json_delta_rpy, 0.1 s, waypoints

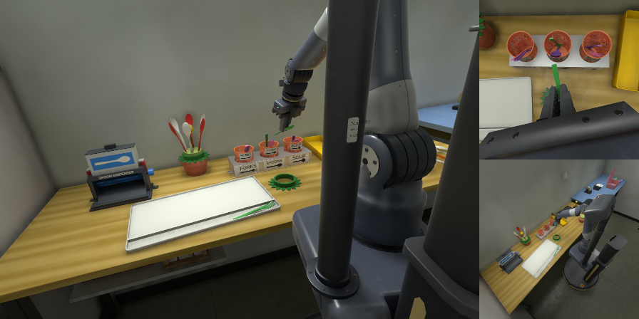R 499 122 204, 40 14 -91, 49 -87 8, 7. Base. Camera -375 298 468, 92 0 -39, -4 -99 -9

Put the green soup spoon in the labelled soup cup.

{"arm": {"position": {"x": 75.9, "y": -84.4, "z": 21.1}, "rotation": {"roll": -4.8, "pitch": 15.9, "yaw": -3.1}, "grip": 0.05}, "base": {"forward": 0.6, "left": -0.1, "turn_left": 0.0}}
